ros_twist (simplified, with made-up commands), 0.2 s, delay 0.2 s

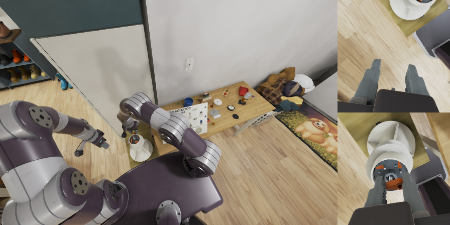R 447 82 175, 0 -1 -100, -32 -95 1, 28. L 364 252 296, 1 0 -100, -74 -68 -1, 41. Base. Camera 10 -24 955, 53 -21 -82, -37 -93 0

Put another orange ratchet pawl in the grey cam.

right_twist: {linear: {x: 0.004, y: 0.014, z: -0.069}, angular: {x: 0.00, y: 0.00, z: 0.00}}
right_gripper: {position: 0.022}
left_twist: {linear: {x: -0.001, y: -0.003, z: 0.000}, angular: {x: 0.00, y: 0.00, z: 0.00}}
left_gripper: {position: 0.041}
cmd_vel: {linear: {x: 0.000, y: 0.000}, angular: {z: 0.00}}
